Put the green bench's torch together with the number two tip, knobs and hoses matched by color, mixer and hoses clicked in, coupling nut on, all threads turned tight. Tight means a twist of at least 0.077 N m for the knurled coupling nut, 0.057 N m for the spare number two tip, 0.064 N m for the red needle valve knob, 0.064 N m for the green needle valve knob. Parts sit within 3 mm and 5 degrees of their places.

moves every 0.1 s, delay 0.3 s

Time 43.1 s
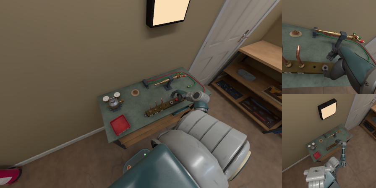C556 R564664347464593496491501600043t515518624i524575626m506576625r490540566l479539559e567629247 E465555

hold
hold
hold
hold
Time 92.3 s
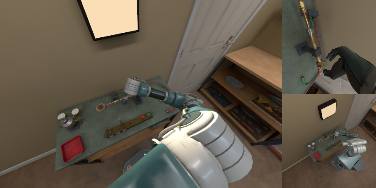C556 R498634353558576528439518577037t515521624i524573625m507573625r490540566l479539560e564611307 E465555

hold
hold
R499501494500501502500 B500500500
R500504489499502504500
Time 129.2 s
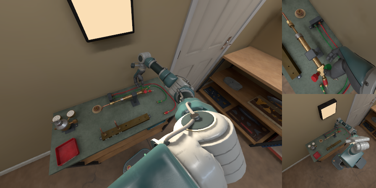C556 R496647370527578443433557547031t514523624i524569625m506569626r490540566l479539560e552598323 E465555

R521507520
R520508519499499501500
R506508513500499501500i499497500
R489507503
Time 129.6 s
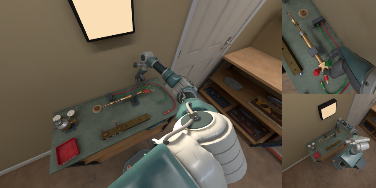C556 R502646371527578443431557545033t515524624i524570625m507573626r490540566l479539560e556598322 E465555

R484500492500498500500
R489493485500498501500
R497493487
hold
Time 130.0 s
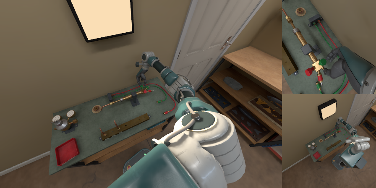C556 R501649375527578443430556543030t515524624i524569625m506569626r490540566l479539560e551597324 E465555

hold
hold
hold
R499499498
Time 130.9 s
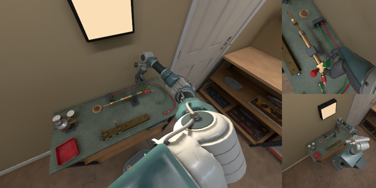C556 R500647371527578443429556542030t515524624i524569625m506569626r490540566l479539560e553598323 E465555

Rt500504500i500495500m500494500
Rt500504500i500495500m500494500
R500499498500502498500t500504500i500497500m500499499
R500499498504513490500t500503499m500497498e504497501
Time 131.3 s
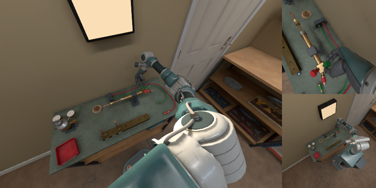C556 R500647371527578443426555540022t515528624i524565625m506565626r490540566l479539560e552598323 E465555

R500499498508524482500t501510497i499495498m500493497r500500498l500500498
R501499497511530478500t502514496i499493498m500491497r500500497
R501499498511531477500l501500497
R501499498510532476500t503513496i498492497m499489496r500500497
R501499498510530478500t504515495i498491497m499488495r500500497l501500497
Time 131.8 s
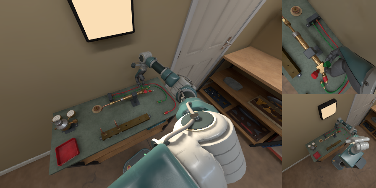C556 R500647371527577443438560551019t514529624i524562626m506564626r490540566l479539560e554597322 E465555

R501499498507519486500t505513496i498492497m499489496
Rt508515496m499488496r500500497l500500498
Rt510517495i498492498m499486495r500500497l500500498
Rt510518494i498492497m499486494l500500498
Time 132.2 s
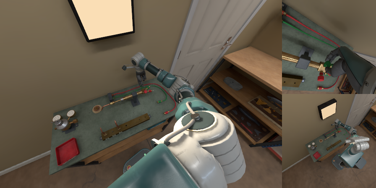C556 R500647371527577443496560580016t511532624i524561625m507564626r490540562l480540556e551598323 E465555

Rt510518494r499501498l500500498
Rt511518494m498485494l500501498
hold
Rt511518494i497491497r500501499
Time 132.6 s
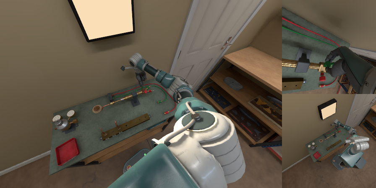C556 R500647371527578443503558581016t511532624i525560625m507564626r491540559l479540554e550598323 E465555

R501498499t508513496i498493498m499489496
R500494502498497502500t503504499i499497499m500497499
R498489506497493505500t500499500i500500499m501501500r500499501
R496484509497491506500t499499500i500501500m501502500
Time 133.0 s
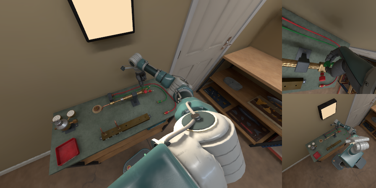C556 R500647371527578443503558581015t512532624i525561625m506564626r490541557l479541552e550598323 E465555

R495484509498491506500t498498500i500501500m501503500
R496492504498494504500t500493501i500508501m500506500r500500503l500500503
Rt502492500i499509500m500507499r500500504l500499503
R500499498500500501500t502493500m500505499r500499504
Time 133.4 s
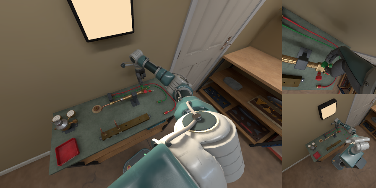C556 R499643374528577443491561578017t512531624i525562625m507565626r490540558l479541552e549596325 E465555

R500499498t502496500r500501504l500499504
Rr500501504
Rl500500504
R501499498t501501500r500500503
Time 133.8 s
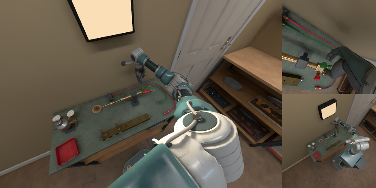C556 R498642375528577443487562577031t514524624i524570625m507571625r490540561l478540555e548595326 E465555

R506498496502501500500t501505500i499498500m500498500r500499501l501500501
R514497494504501501500t500501500i500499500l501500501
R527495491507501503500t500505499i500497499m499497499l501500500
R539494488510502504500t500498500i500501500m499500500
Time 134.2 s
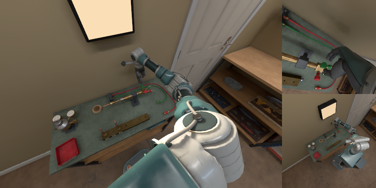C556 R498642375527577443486562577034t515523624i524571625m507572625r490541565l478539559e549595326 E465555

R547495485512503504500i500501500
R550497483513503504500m500501501
R548505481513503505500e566466468
R544513480514503505500e561442473
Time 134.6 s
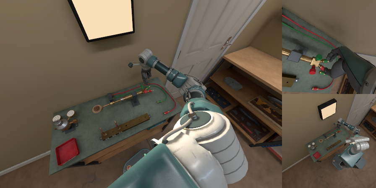C556 R512641372522585452486551585029t515526624i524569625m506570625r490540566l479539559e564595320 E465555

R539523479514503505500e547422483
R535531478513503505500
R530537480513503505500
R524539482513502506500
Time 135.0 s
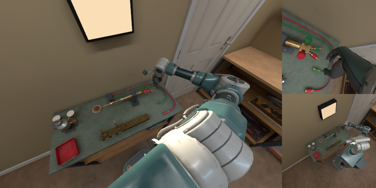C556 R531645365514594470488531594032t515524624i524570625m506570626r490540566l479539559e591579308 E465555

R516539485512502506500
R509535490510503505500
R504527494508502503500
R501517497506501502500
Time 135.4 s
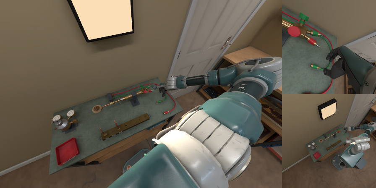C556 R544661358506599489490512599032t515524624i524570625m506570626r490540566l479539559e598556306 E465555

R500508498
hold
hold
hold
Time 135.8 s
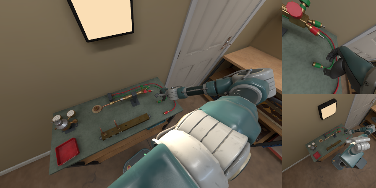C556 R545672357501600499492501600032t515524624i524570625m506570626r490540566l479539559e599565303 E465555

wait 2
R498507498500501500500
R496515497
R496519496501502500500
R496518497t500502500i500499500m500496499
R496516497t500504500i500496500m500494499
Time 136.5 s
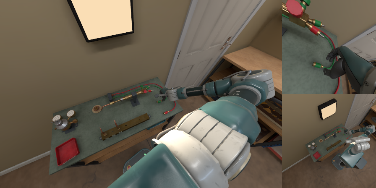C556 R545673357501600499492501600032t515524624i524570625m506570626r490540566l479539559e600567302 E465555

R497514498
R499511498t500504500i500496500m500496500
R499507499500500501500t500503500i500496500m500496500
Rt500503500m500496500
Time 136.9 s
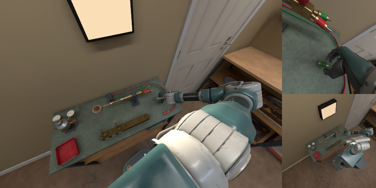C556 R543681356501600500494500600028t515525624i524569625m506567625r490540566l479539559e599578299 E465555

R499500499t500503500i500496500m500496500
Rt500503500i500496500m500496500
Rt500499500i500496500m500501500
Ri500496500
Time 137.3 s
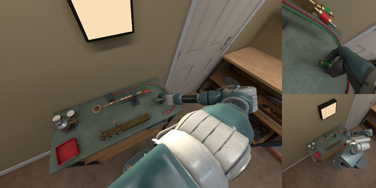C556 R543685356500600500494500600019t515529624i524564625m506562625r490540566l479539559e598581298 E465555

Ri500496500
Rt500504499i500499499m500498499
Rt501513497i499497498m500494498r500501498l500500499
Rt502520494i498494497m500491497r500500497l500500497
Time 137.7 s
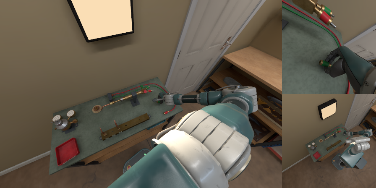C556 R543685356500600500494500600017t515529624i524560625m506562625r490540566l479539559e598581298 E465555

Rt502520494i498491497m500491497
Rt501518494r500500497
Rr500500497l501500498
Rl501501498
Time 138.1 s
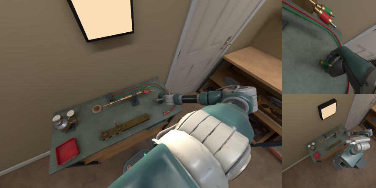C556 R543685356500600500494500600013t515532624i524560625m506560624r490540564l479539558e598581297 E465555

R501495499500499500500r500500497l500501498
R501490500500497500500l500500498
R501483505500494500500m499492496r500501497l500500498
R500477511500492500500
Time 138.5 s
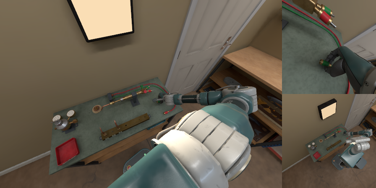C556 R543685356500600500494500600012t515532624i523560625m507559625r491540561l479540555e598581297 E465555

R496471521501490500500
R492469530501489500500r499501499l500501499
R488468537500488500500
R485469539500488500500
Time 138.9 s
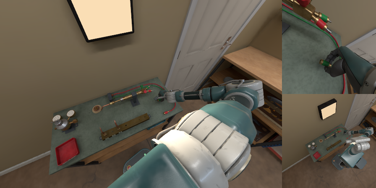C556 R543678358500600500486501599012t515532624i523560625m506559624r491541558l479540553e599574301 E465555

R482472538501488500500r500501499l500501499
R479476533501488500500
R478482524501489500500
R480487516501491500500
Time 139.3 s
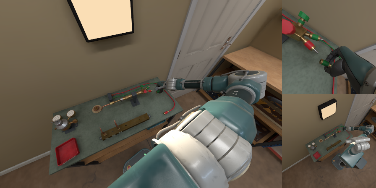C556 R539665373500600499469501595012t516532624i523560625m506559624r490541557l479541552e597568305 E465555

R485493507500493500500
R490496502500495500500
R495498499
hold
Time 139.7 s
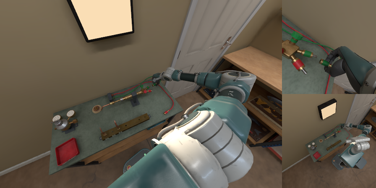C556 R530658385500600500455500589012t516532624i523560625m506559624r490542556l478542551e593573309 E465555

hold
Rt499517494r500501499
hold
hold
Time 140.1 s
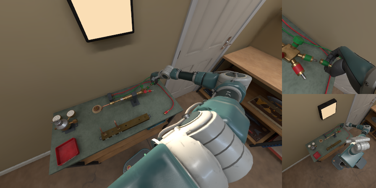C556 R527657386500600500451500587012t516532624i523560625m506558624r490542556l478542551e591575309 E465555

hold
R498500497499496501500
R497500496498491502500
R497500497498490503500
R497500497498491503500
R497500497499494502500
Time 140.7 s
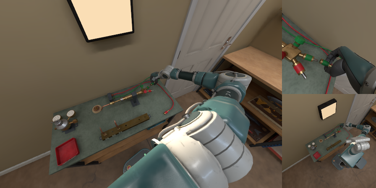C556 R526657386499600499447501585012t516532624i523560625m506558624r490543556l478542551e591575310 E465555

R498499498t498517495m500494498
hold
hold
hold
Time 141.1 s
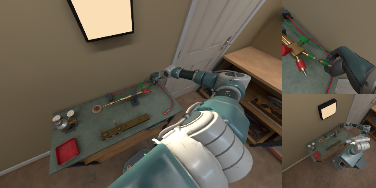C556 R525658385496600496438501579012t516532624i523560625m506558624r490543556l478542551e591575310 E465555

hold
hold
R499499497499498501500t499526489i498486494m499490495r499500500
R498499496499497502500t499529487i498484494m499488494
R497498496t499531486i497482493m499487494
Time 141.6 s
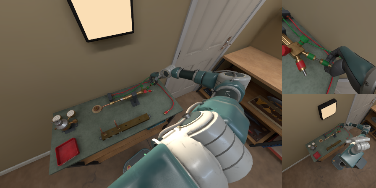C556 R525657385496600496438501579012t516532624i523560625m506558624r490543556l478542551e591575310 E465555

R496498495t503532486i497483494m500486494
R493499493m500486493
R492500491
R491499490499502500500t502533485i498482493m499486493
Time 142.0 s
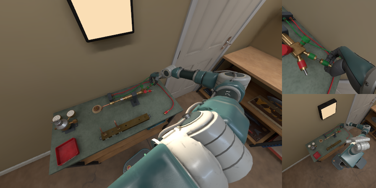C556 R525657384495600495436501577011t516533624i524560625m505558624r490543556l478542551e591575310 E465555

R490500488499504500500
R489500485499504500500
R489500485499504500500
R487501483499504501500
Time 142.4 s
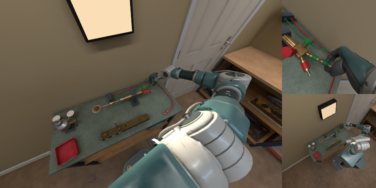C556 R523657382495600495437501578011t516533624i522560625m505557624r489543556l478542551e591574310 E465555

R486501481499504501500
R487501481
hold
hold
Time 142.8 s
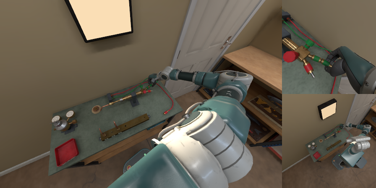C556 R521657379496600495443501582011t514534624i523561626m503558625r489543556l478542551e591573308 E465555

hold
R490501486
hold
hold
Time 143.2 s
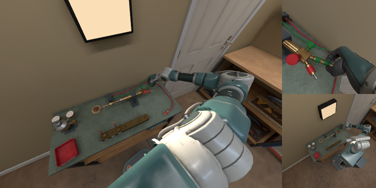C556 R520657378496600496446501584011t511536623i523562626m502562626r489543556l478542551e591573307 E465555

R494500491498496501500
R497500496499493502500t508526489i498480493
R500499501500492502500t507525489i498481493m503483492
R502499504500492501500t506524490i498482494m503484493
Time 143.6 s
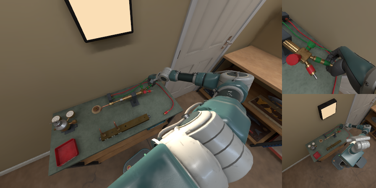C556 R520657378496600496445501584011t511536623i523562626m502562626r489543556l478542551e591573307 E465555

R502499504t504524491i497483494
R500499502500498501500t503524491m500486494
Ri496484494m499487494
Rt502525491
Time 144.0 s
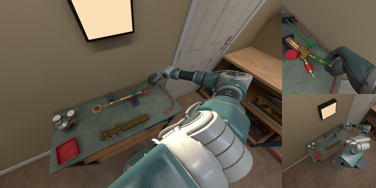C556 R522657381495600495437501578011t516534624i525561626m506559625r489543556l478542551e592574310 E465555

Rt501524491i497485495m499489495
hold
hold
R500499499t500513496i498493497m499494497
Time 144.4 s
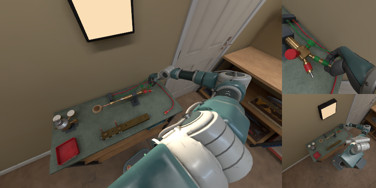C556 R522657382495600495436501577012t516533624i524560626m507558625r489543556l478542551e591574310 E465555

R499497498t500501500i499500500m500499500
R500485499t500499500i499501500m500501500
R501473500t500499500i500501500m501501500
R501477499t500498500i500502500m500502500
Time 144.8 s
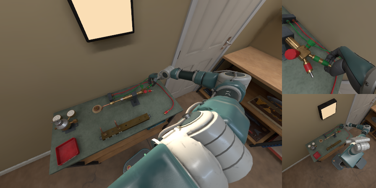C556 R522657382494600495436501577012t516532624i525561626m506558625r489543556l478542551e591574310 E465555

Rt499494500i500507499m500508500r500499502l500500502
Rt499491500i499509499m500511500r500498506l500499504
R499500499t499493500r500499505
Rm500505500r500499503l501498505
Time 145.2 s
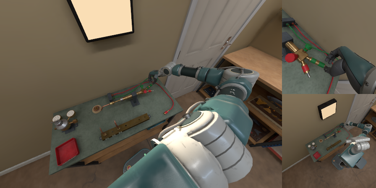C556 R522650382495600495436500577016t516531625i525563626m507560626r489543556l478542551e593569310 E465555

Rt500499500i500501500r501498504
R500499497
R503499493500501499500l500500502
R507498487r500500502
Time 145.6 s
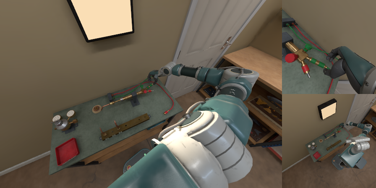C556 R522650382494600495436500577033t515523625i524571625m507570625r490541561l478540556e593570310 E465555

R512497478500502499500
R518496469501503499500r499501502l501499501
R523496461501504499500
R525496456500505499500r500501501
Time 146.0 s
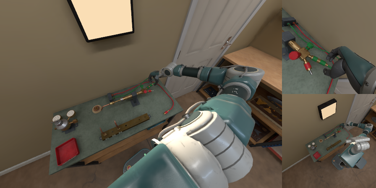C556 R525649379495600495437501578033t515523625i524571625m507570625r491539565l478540559e594567309 E465555

R525499455499505499500
R525503457499505499500
R527509458500505499500
R530514457500506499500
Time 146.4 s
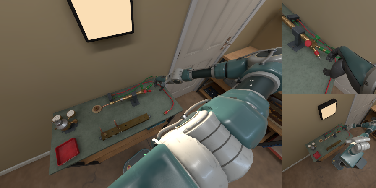C556 R535648363497600496443501582033t515523625i524571625m507570625r490540566l479539560e599547305 E465555

R530519457500506499500
R528522459500506498500
R523526464499505498500
R518530471499505498500
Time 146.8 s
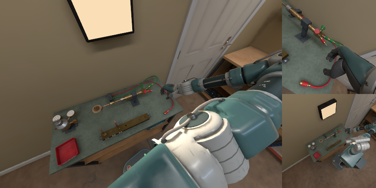C556 R547652346498600498449501586033t515523625i524571625m507570625r490540566l479539559e603540297 E465555

R511532482500505498500
R504531491500504499500
R500525496500503499500
R499517498
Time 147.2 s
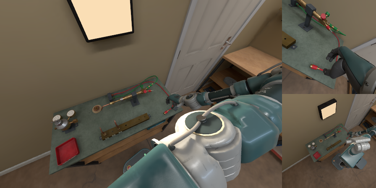C556 R556663333499600498456502590033t515523625i524571625m507570625r490540566l479539559e607544291 E465555

R499508499500501499500
R499502499
hold
hold
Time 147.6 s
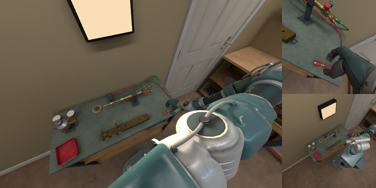C556 R556672331500600498459502591033t515523625i524571625m507570625r490540566l479539559e604551297 E465555

hold
hold
hold
R499500500
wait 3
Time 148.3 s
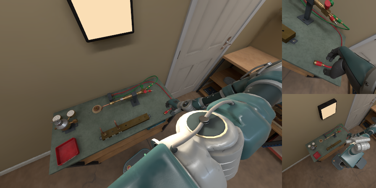C556 R556673332500600498460502592033t515523625i524571625m507570625r490540566l479539559e604551298 E465555

R497506499501500500500
R494512499
R493515499501500500500
R494515498502500500500t500504500i500497500m500497500
R495515497t500506500i500495500m500495500
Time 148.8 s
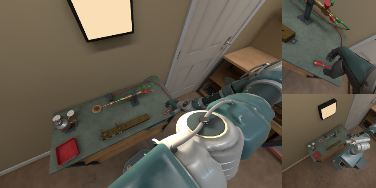C556 R556674332500600499460501592033t515523625i524571625m507570625r490540566l479539559e603552299 E465555

R496514497t500506500i500495500m500495500
R498510498t500505500i500494500m500495500
R499507498t500505500i500494500m500495500
R500503499t500505500i500494500m500495500
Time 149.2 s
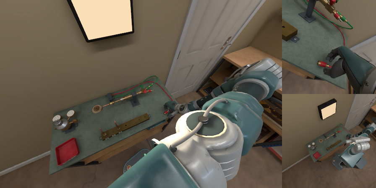C556 R553681331500600501460499591027t515526625i524568626m507568625r490540566l479539559e599558305 E465555

Rt500505500i500494500m500494500
Rt500502499i500498499m500499499
Rt500510497i499496498m499496498r500500498l500500499
Rt501517494i498493497m499494496r500500497l500500497
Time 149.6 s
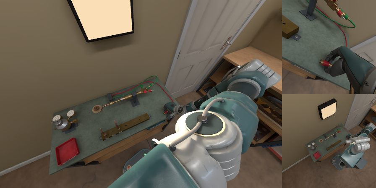C556 R553684331500600501460500591016t515531625i524562626m507562626r490540566l479539559e597560308 E465555

Rt502522492i498491497m499491496l501500497
Rr500500497
Ri498490496r500500497l501501497
Ri498490497
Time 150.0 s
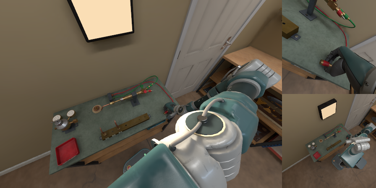C556 R553684331500600500460500591014t515532624i524560625m506561625r490540565l479539558e597560308 E465555

Rt502519494r500500497
Rr500500497l500500498
hold
Rr499501497l500500498
